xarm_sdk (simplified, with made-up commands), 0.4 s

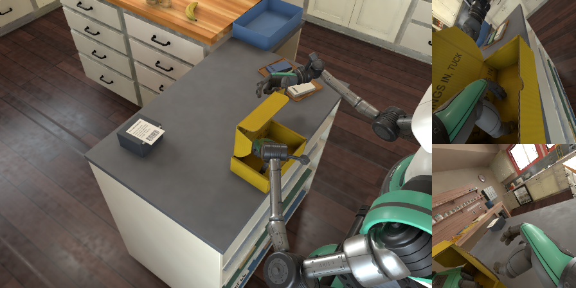R 588 -190 994, -10 95 -30, 99 13 10, 46, tips 15 16 125, 24 78 126, 6 77 126, -10 40 66, -21 39 60. L 484 -8 878, 17 7 -98, -46 89 -2, 56, tips 14 -10 124, 23 -79 124, 7 -83 125, -10 -40 66, -22 -39 60. Base. Camera 158 704 1871, 39 -52 -76, -80 -59 0
right.set_servo_cartesian([588.3, -190.5, 994.1, 162.0, -71.5, 114.7])
right.set_gripper_position(409)
right.move_thumb(14.8, 16.2, 124.8)
right.move_index(23.7, 77.7, 125.8)
right.move_middle(6.5, 77.0, 125.6)
right.move_ring(-9.8, 40.1, 66.2)
right.move_little(-21.1, 39.1, 59.8)
left.set_servo_cartesian([483.7, -7.9, 877.7, -178.8, 10.7, -152.2])
left.set_gripper_position(493)
left.move_thumb(13.9, -10.2, 123.8)
left.move_index(22.5, -79.2, 124.4)
left.move_middle(6.5, -82.5, 125.3)
left.move_ring(-10.1, -40.2, 65.9)
left.move_little(-21.5, -38.9, 59.6)
base.move(0.0, 0.0, 0.0)

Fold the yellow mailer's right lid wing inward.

right.set_servo_cartesian([590.3, -183.3, 992.8, 161.9, -71.6, 114.4])
right.set_gripper_position(411)
right.move_thumb(14.9, 16.3, 124.8)
right.move_index(23.7, 77.5, 125.8)
right.move_ring(-9.9, 40.2, 66.5)
right.move_little(-20.8, 39.1, 59.7)
left.set_servo_cartesian([484.2, -3.0, 859.0, -180.0, 10.3, -152.4])
left.set_gripper_position(507)
left.move_thumb(16.0, -11.7, 125.0)
left.move_index(25.7, -86.4, 126.5)
left.move_middle(6.5, -82.1, 125.3)
left.move_ring(-10.1, -40.1, 65.1)
left.move_little(-20.8, -38.9, 59.1)
